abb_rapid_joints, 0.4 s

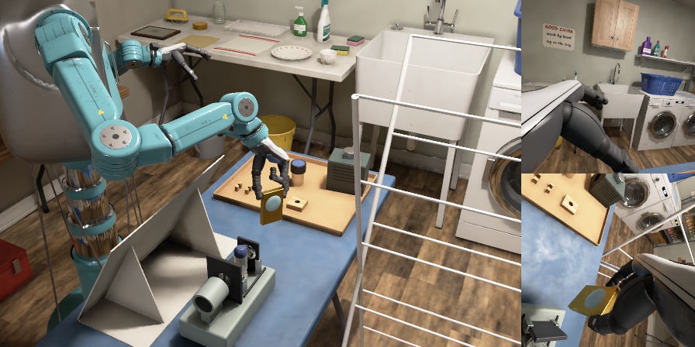R joints 21 61 -21 104 42 -76 1, 443 -461 234, -15 -42 -90, 94 22 -26, 35, tips 15 14 124, 15 81 125, 6 45 63. L joints -10 17 -31 142 -46 -67 100, 410 167 331, 77 -34 -54, -55 -78 -30, 96, tips 15 12 123, 21 -106 124, 4 -106 125. Torso joints 423. Base. Camera 123 -1422 909, 25 82 -52, 96 -29 0
T_ROB_R: MoveAbsJ [21.2,61.0,-21.0,104.3,41.6,-76.4,1.2], vmax, fine, tool0;
T_ROB_R: g_MoveTo 34.6;
T_ROB_R: Set_thumb [15.1,13.5,124.0];
T_ROB_R: Set_index [14.9,81.1,125.4];
T_ROB_R: Set_middle [6.3,45.3,62.6];
T_ROB_L: MoveAbsJ [-9.9,16.7,-30.9,141.8,-45.6,-66.9,99.9], vmax, fine, tool0;
T_ROB_L: g_MoveTo 96.0;
T_ROB_L: Set_thumb [15.1,11.9,123.1];
T_ROB_L: Set_index [21.2,-105.6,124.3];
T_ROB_L: Set_middle [4.1,-106.2,125.3];
Set_torso [422.9];
Set_base [0.0,0.0,0.0];

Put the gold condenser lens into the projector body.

T_ROB_R: MoveAbsJ [14.7,65.3,-15.1,106.4,39.7,-81.5,17.6], vmax, fine, tool0;
T_ROB_R: g_MoveTo 19.6;
T_ROB_R: Set_thumb [15.8,26.7,122.8];
T_ROB_R: Set_index [16.1,66.8,124.4];
T_ROB_R: Set_middle [6.3,45.4,62.7];
T_ROB_L: MoveAbsJ [-9.9,16.7,-30.9,141.8,-45.7,-67.0,99.9], vmax, fine, tool0;
Set_base [-0.2,-0.2,0.0];
